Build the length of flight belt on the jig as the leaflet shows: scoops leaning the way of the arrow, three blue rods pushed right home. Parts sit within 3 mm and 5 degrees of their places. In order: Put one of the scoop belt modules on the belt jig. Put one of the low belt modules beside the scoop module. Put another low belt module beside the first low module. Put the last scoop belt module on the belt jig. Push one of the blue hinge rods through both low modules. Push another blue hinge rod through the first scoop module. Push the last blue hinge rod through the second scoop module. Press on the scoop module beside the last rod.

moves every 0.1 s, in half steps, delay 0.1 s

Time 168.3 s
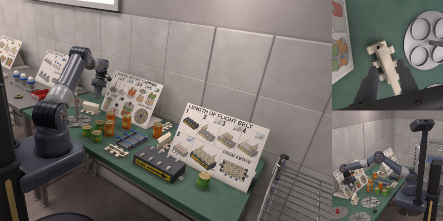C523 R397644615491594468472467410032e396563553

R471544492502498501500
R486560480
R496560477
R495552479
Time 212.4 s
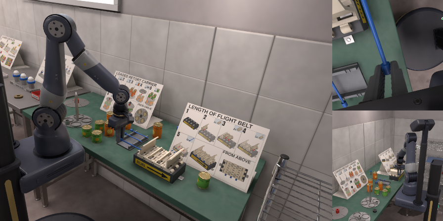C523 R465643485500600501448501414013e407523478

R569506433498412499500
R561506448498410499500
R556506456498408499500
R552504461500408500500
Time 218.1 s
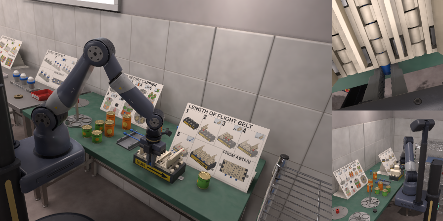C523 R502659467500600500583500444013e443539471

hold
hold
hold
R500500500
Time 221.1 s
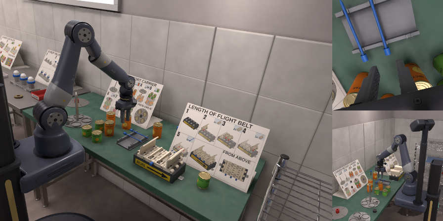C523 R459646542500600500443500418030e415528501

R501500498
hold
R500500500
hold
R500506500
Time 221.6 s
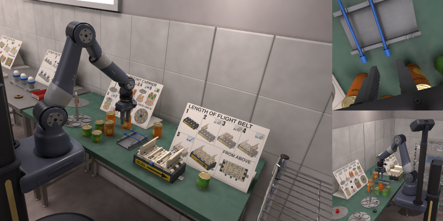C523 R459647542500600500443500418030e416528501

R500520500
R500538500
R498556499
R498560499
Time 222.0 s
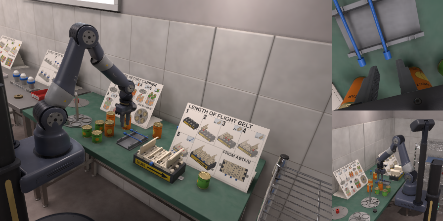C523 R459653543500600500443500418030e418530503

R499556497
R501542498
R501530498
R498518499
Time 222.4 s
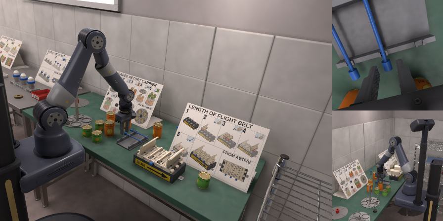C523 R459665543500600500443500418030e425535509

hold
hold
R501498498500500500470
hold
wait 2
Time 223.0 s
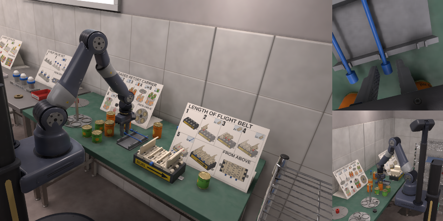C523 R459666542500600500443500418030e426536511

hold
hold
hold
hold
hold
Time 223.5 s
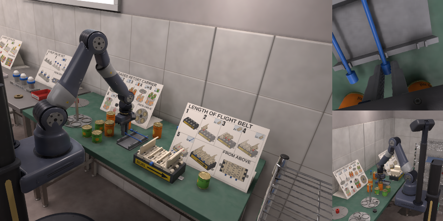C523 R459666542500600500443500418014e426536511

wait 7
R499482497
R499460496
R501438492500496500500
R500424481500492500500
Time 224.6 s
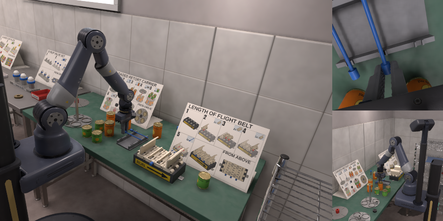C523 R459662542500600500443500418013e424534508

R496424452500478500500
R494436421500462500500
R494458400498452499500
R496476386497446501500
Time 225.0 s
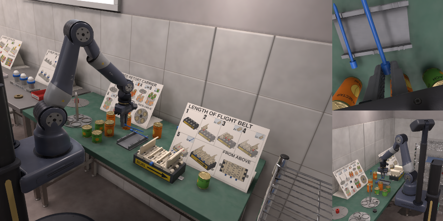C523 R459647533500600501458501409013e414526496

R500492381497446501500
R503498380498446499500
R503502380498448499500
R500504381497450501500
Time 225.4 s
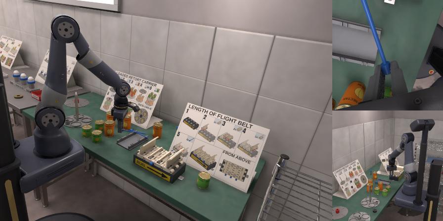C523 R459643508500600501497501400013e406523484

R494502381497448501500
R485498382498446499500
R481496381498442499500
R485496382497442501500
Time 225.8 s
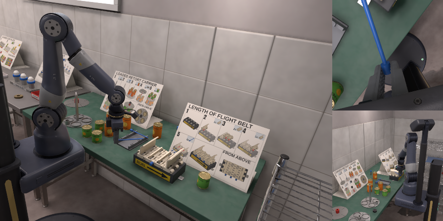C523 R458644482500600502535501407013e402522477

R500502383496444501500
R519510388496446501500
R547526406497456501500
R570540423497464501500
